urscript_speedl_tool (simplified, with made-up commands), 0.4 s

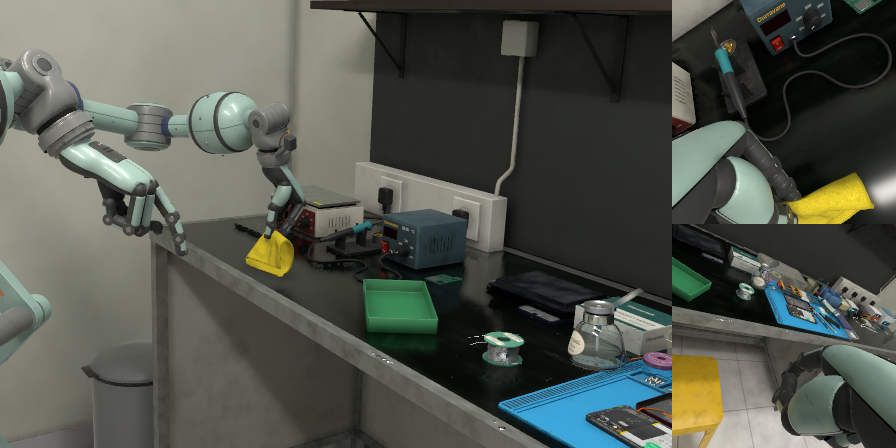R -240 268 945, 1 100 0, 99 -1 -10, 0, tips 33 78 94, 29 109 121, 5 40 64, -10 38 59. L -105 394 1536, -33 90 -30, -66 -44 -61, 0, tips 12 -38 125, 24 -51 126, 7 -53 126, -10 -43 56. Camera 460, 1 23 97, 100 -4 0

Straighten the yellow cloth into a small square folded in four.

right: speedl(in_tool([0.000, 0.000, 0.000, 0.00, 0.00, 0.00]), a=5)
right: rq_move(255)
right: set_thumb([0.000, 0.000, 0.000])
right: set_index([0.000, 0.000, 0.000])
right: set_middle([0.000, 0.000, 0.000])
right: set_ring([0.000, 0.000, 0.000])
left: speedl(in_tool([0.010, -0.064, 0.019, -0.05, -0.03, 0.07]), a=5)
left: rq_move(255)
left: set_thumb([0.000, 0.000, 0.000])
left: set_index([0.000, 0.000, 0.000])
left: set_middle([0.000, 0.000, 0.000])
left: set_ring([0.000, 0.000, 0.000])
